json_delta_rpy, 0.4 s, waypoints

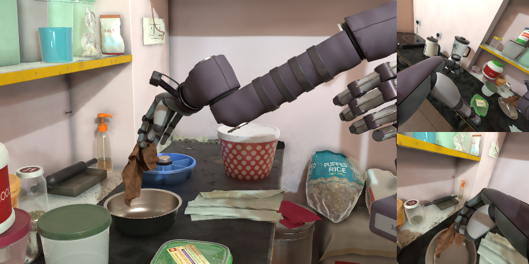R 603 -505 203, 38 -40 -83, -36 -90 27, 0, tips 16 27 139, 21 40 139, 5 38 139, -13 42 136, -28 45 121. L 565 50 365, 13 -83 -54, -99 -12 -4, 114, tips 15 24 137, 21 -109 141, 4 -109 141, -13 -110 136, -28 -111 118. Camera 995 347 439, -52 -82 -23, -85 53 0

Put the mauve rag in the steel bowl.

{"right": {"position": {"x": 21.2, "y": 17.3, "z": -90.3}, "rotation": {"roll": -1.9, "pitch": -0.8, "yaw": 2.3}, "thumb": {"thumb_x": 3.2, "thumb_y": 34.6, "thumb_z": -14.1}, "index": {"index_x": -3.5, "index_y": -18.4, "index_z": -10.4}, "middle": {"middle_x": -0.1, "middle_y": -7.7, "middle_z": -4.0}}, "left": {"position": {"x": -0.1, "y": -0.1, "z": 0.0}, "rotation": {"roll": 0.0, "pitch": -0.1, "yaw": 0.0}}}
